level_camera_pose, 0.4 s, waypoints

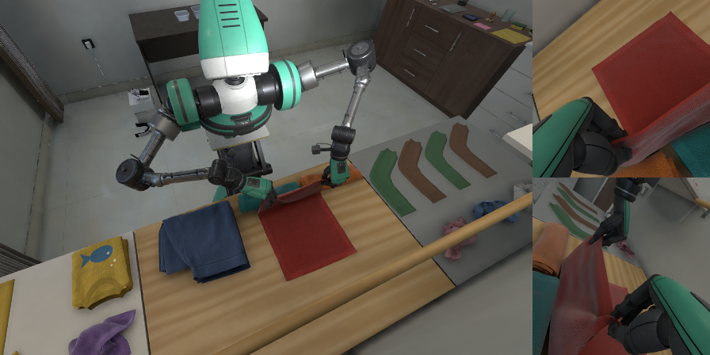R 12 761 485, 28 96 -1, 96 -28 -6, 0, tips 18 39 124, 23 57 127, 5 53 126, -12 47 121, -28 49 110. L 233 784 579, -23 91 34, -33 -40 85, 0, tips 14 -40 125, 21 -51 126, 3 -48 126, -12 -47 122, -28 -49 109. Base. Camera 1738, 1 80 61, 100 -1 0
R503690371528596499596472494000t500500500i500500500m500500500r500500500l500500500 L558696395477591534467460585000t500500500i500500500m500500500r500500500l500500500 B500500500

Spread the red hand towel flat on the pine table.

R499687382520598498597480487000t501534482i496474489m500489494 L555691404476590537468457584000t505464481i498521490m502512494
